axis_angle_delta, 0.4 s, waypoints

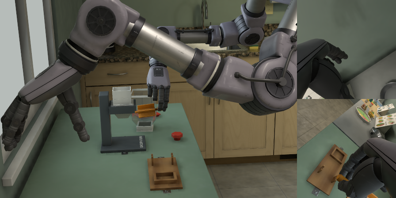R 349 -359 191, 8 0 -100, -3 100 0, 7, tips 14 32 123, 21 54 125, 5 54 125, -12 42 56, -28 40 51. L 592 425 389, 0 0 -100, -100 0 0, 96, tips 15 12 123, 26 -105 124, 5 -106 125, -16 -106 122, -40 -102 103. Base. Camera 445 1163 660, -3 -96 -28, -100 4 -4

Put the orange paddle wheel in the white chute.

right position: 5.8 -9.2 9.7; rotation: 0.86 -0.48 -0.18 3.6; gripper: 0.0; thumb: 0.5 3.6 -1.8; index: -0.2 -2.1 -1.1; middle: 0.0 -1.8 -1.0; ring: 0.0 -0.1 0.0; little: 0.0 0.0 0.0
left position: 0.0 0.0 0.0; rotation: 0.56 -0.81 -0.17 0.1
